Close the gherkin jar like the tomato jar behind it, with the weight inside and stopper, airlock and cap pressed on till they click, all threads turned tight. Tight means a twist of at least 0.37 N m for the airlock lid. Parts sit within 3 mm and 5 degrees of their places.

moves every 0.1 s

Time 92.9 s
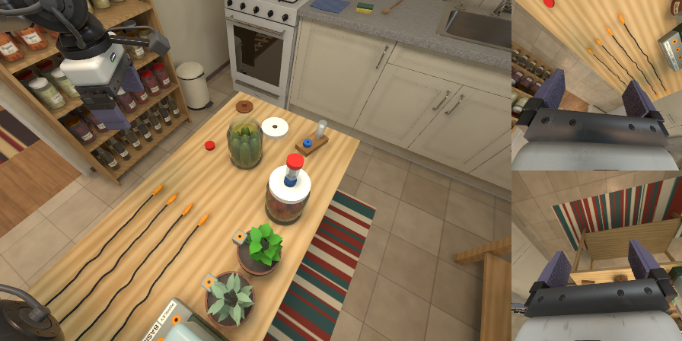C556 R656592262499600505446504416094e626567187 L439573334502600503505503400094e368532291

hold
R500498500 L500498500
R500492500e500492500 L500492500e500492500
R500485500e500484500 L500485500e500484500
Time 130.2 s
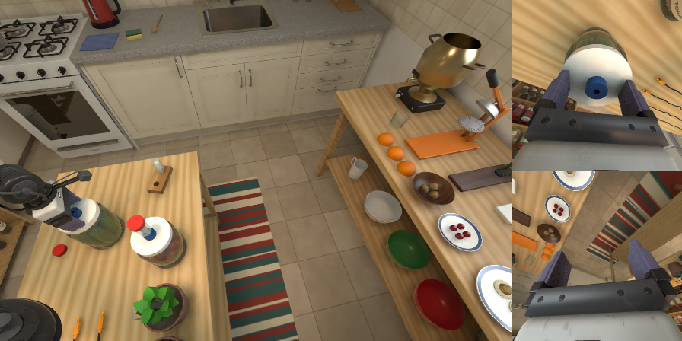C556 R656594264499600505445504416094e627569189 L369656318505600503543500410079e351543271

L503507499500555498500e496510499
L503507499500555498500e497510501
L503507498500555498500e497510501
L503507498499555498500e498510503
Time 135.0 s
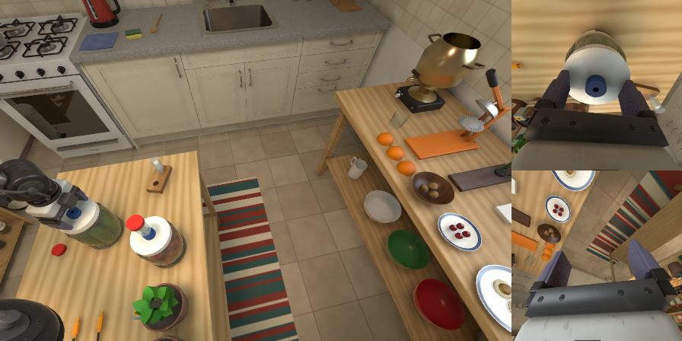C556 R656593264499600505445504416094e626569189 L369654318493600500505500600080e354541276

L500503500
L501506499
L501508498
L501508497499500500500
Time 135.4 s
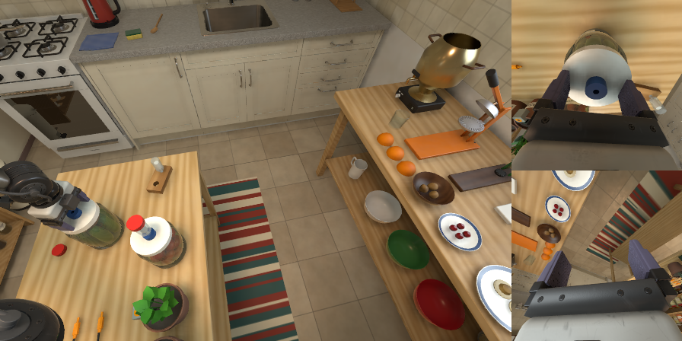C556 R656594264499600505445504416094e627569189 L369656318493600501506500600079e354542276

L502511496
L503513496499502500500
L503513496499513500500e498510504
L503513496499526501500
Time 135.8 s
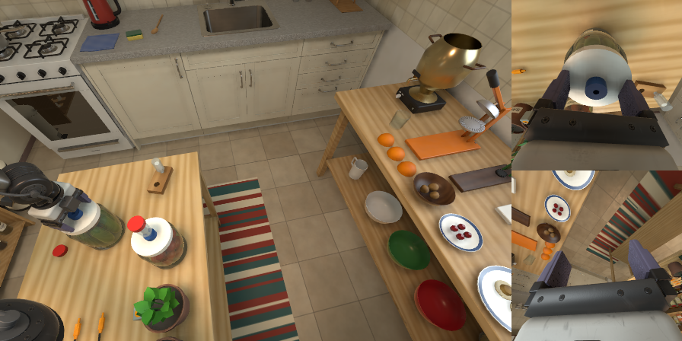C556 R656594264499600505445504416094e627569189 L369656318494600501518500598079e354542276

L503513496499539501500
L503514496499548501500
L503514496499553500500
L503513496500553500500
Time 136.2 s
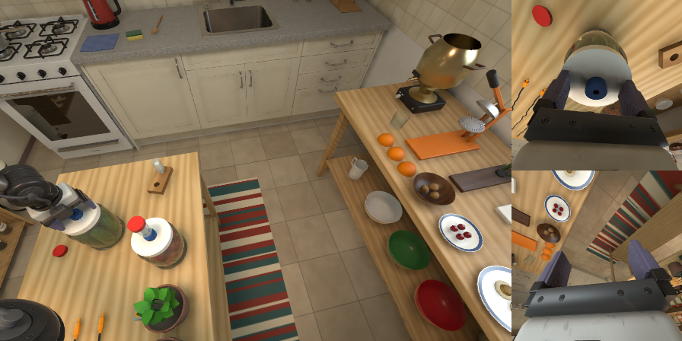C556 R656594264499600505445504416094e627569189 L369656318497600504575500566079e354541276

L503513496500554500500
L503513496501554500500
L503513496501554500500
L503513496501553500500e499508504
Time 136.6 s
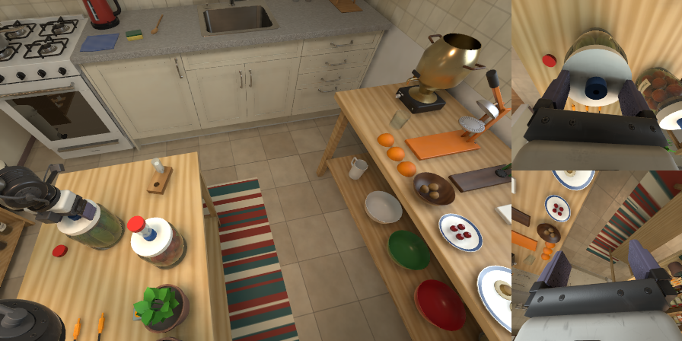C556 R656594264499600505445504416094e627569189 L370656318500600506600500495079e356539277

L503513496501554499500e497510502
L503513496501554499500e496511501
L503513496501553498500e496512501
L503513496500553498500e495513499
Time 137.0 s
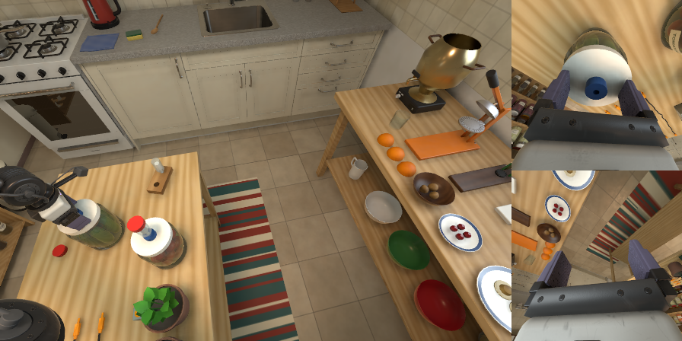C556 R656594264499600505445504416094e627569189 L370657318504600504569500427079e354541276

L503513496500553498500
L503513496500554497500
L503513496500554497500
L503513496499553497500
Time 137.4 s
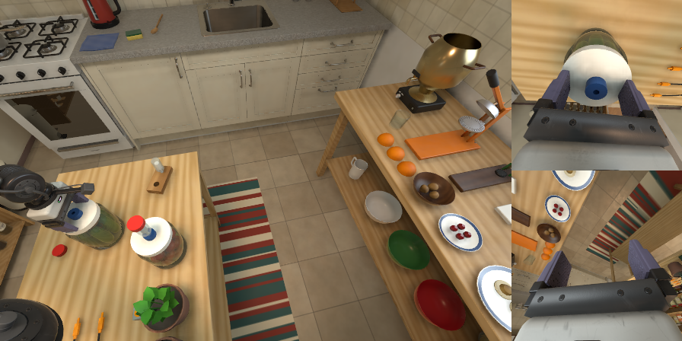C556 R656594264499600505445504416094e627569189 L370656317506600500499500400079e353542274

L503513496499553498500
L503513496499552498500
L504513496498547498500
L504513496498538498500e496513502
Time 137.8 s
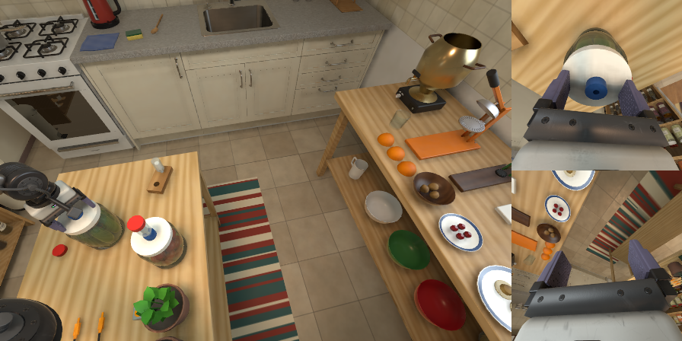C556 R656594264499600505445504416094e627569189 L369657317504600496436500423079e352544274

L504513496498528498500
L504513496498520498500
L504513496497514498500
L504513496497510498500
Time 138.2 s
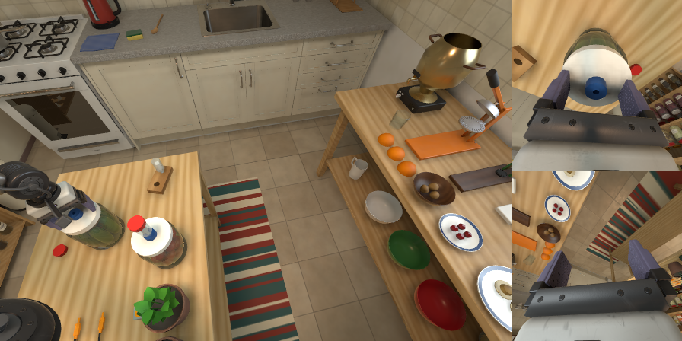C556 R656594264499600505445504416094e627569189 L369657317503600495420500440079e351546273

L505513496498507498500
hold
hold
L504503497498503499500
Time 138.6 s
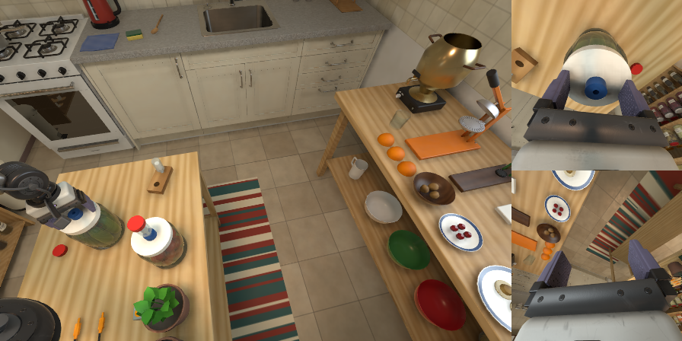C556 R656594264499600505445504416094e627569189 L369657317503600495419500441079e351546273

L503491498499502499500
L502478500499500499500
L500469506500496499500
L507477514497487498500
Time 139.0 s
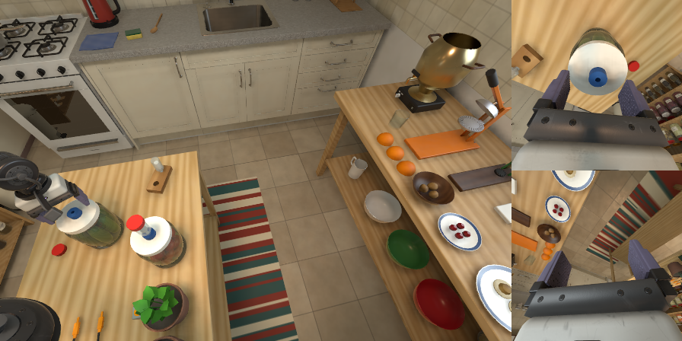C556 R656593264499600505445504416094e626569189 L370647319505600495422500438080e351541269

L517489520495479495500
L522497524494475493500
L520500523494474493500
L518502521495474492500
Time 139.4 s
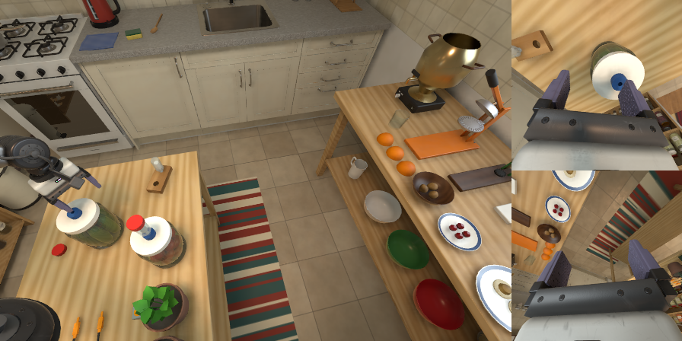C556 R656594264499600505445504416094e626569189 L377646327515598490445500416080e351546274

L518503520496474492500
L517503520497474492500
L516503520498474491500
L515503519499474491500
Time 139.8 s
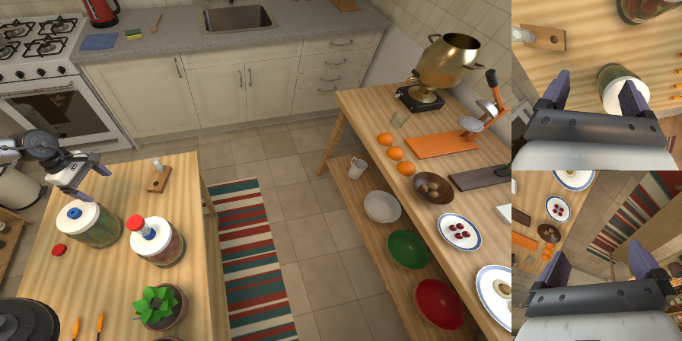C556 R656594264499600505445504416094e626569189 L384647335530595494480500402080e351551278

L515503519500474491500
L514503519500474491500
L513504519501474491500
L513505518502474491500
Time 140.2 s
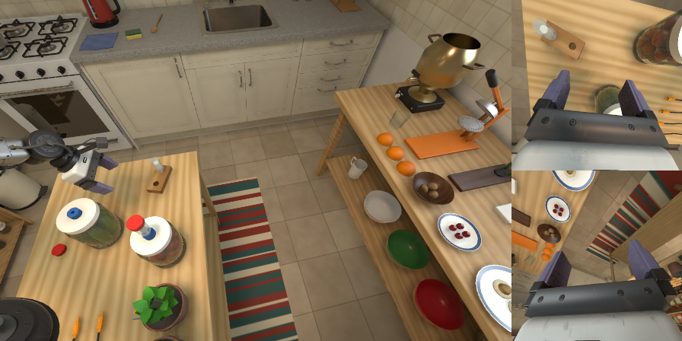C556 R656594264499600505445504416094e626569189 L391649344543590510523500403080e351554280

L512505519503474491500
L512504519504475492500
L512505519505475493500
L511505519506474493500
